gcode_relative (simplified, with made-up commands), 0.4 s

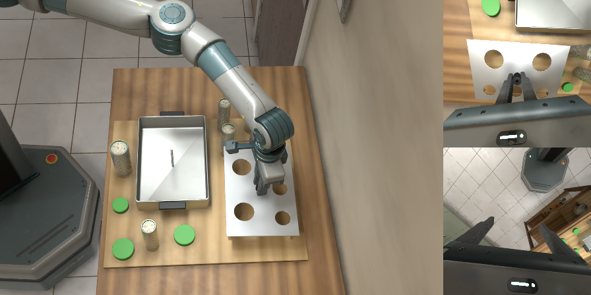R 441 -280 321, 0 0 -100, 0 100 0, 128. L 784 442 121, 0 0 -100, -87 50 0, 21. Base. Camera 1124 -74 1252, -37 39 -85, 68 73 4

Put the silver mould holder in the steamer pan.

T2 G91 G1 X-6.5 Y-2.3 Z78.7 A0.0 B0.0 C0.0 S1.4
